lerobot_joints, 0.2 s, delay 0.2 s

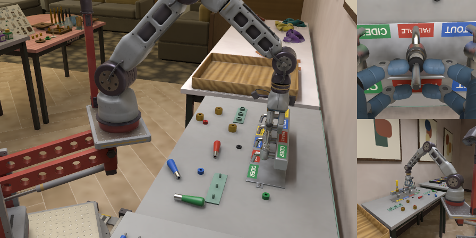R joints 34 34 96 0 50 -89, 797 -330 120, 1 0 -100, 57 82 0, 16, tips 18 -16 130, 18 16 130, -18 14 129, -18 -14 129. Torso joints 316. Base. Camera 130 -1254 700, 29 85 -45, 95 -31 2
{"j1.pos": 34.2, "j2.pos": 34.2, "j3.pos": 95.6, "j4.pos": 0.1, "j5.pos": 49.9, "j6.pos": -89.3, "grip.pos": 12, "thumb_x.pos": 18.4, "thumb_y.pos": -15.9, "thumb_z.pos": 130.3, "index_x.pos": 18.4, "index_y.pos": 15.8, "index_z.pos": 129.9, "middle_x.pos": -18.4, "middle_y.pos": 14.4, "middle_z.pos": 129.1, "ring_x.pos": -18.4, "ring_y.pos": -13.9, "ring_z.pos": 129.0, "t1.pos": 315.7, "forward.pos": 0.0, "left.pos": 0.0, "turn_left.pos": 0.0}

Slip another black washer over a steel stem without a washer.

{"j1.pos": 34.2, "j2.pos": 34.5, "j3.pos": 95.8, "j4.pos": 0.1, "j5.pos": 49.3, "j6.pos": -89.3, "grip.pos": 12, "thumb_x.pos": 18.4, "thumb_y.pos": -16.4, "thumb_z.pos": 129.8, "index_x.pos": 18.4, "index_y.pos": 15.8, "index_z.pos": 129.9, "middle_x.pos": -18.4, "middle_y.pos": 14.3, "middle_z.pos": 129.1, "ring_x.pos": -18.4, "ring_y.pos": -13.8, "ring_z.pos": 129.1, "t1.pos": 315.7, "forward.pos": 0.0, "left.pos": 0.0, "turn_left.pos": 0.0}
